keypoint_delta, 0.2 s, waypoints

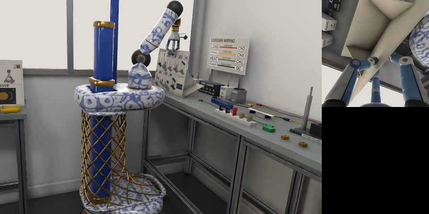R 90 63 1924, 0 100 0, -88 0 -47, 18, tips 0 0 143, 21 14 147, -21 14 147. Base. Camera 1190, 2 23 97, 100 -7 0

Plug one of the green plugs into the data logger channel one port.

R468476483504500502497500497t500514491i498489497m502489497 B500500500
